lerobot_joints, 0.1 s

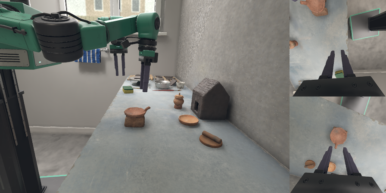R joints 76 31 -66 89 79 -109 47, 515 -140 148, -5 -2 -100, -12 99 -1, 36. L joints 94 41 -85 121 95 -93 163, 422 68 172, 5 -4 -100, -99 12 -5, 21. Torso joints 728. Camera 441 -699 284, 13 95 -29, 99 -13 3
{"right_j1.pos": 75.8, "right_j2.pos": 31.3, "right_j3.pos": -65.8, "right_j4.pos": 89.3, "right_j5.pos": 79.0, "right_j6.pos": -108.9, "right_j7.pos": 47.2, "right_grip.pos": 45, "left_j1.pos": 94.4, "left_j2.pos": 41.1, "left_j3.pos": -84.7, "left_j4.pos": 121.0, "left_j5.pos": 94.5, "left_j6.pos": -92.6, "left_j7.pos": 163.3, "left_grip.pos": 26, "t1.pos": 728.5}

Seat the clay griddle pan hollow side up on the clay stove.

{"right_j1.pos": 79.6, "right_j2.pos": 32.8, "right_j3.pos": -68.3, "right_j4.pos": 91.2, "right_j5.pos": 83.6, "right_j6.pos": -108.8, "right_j7.pos": 49.2, "right_grip.pos": 45, "left_j1.pos": 94.4, "left_j2.pos": 41.1, "left_j3.pos": -84.7, "left_j4.pos": 120.8, "left_j5.pos": 94.6, "left_j6.pos": -92.7, "left_j7.pos": 163.2, "left_grip.pos": 26, "t1.pos": 727.6}
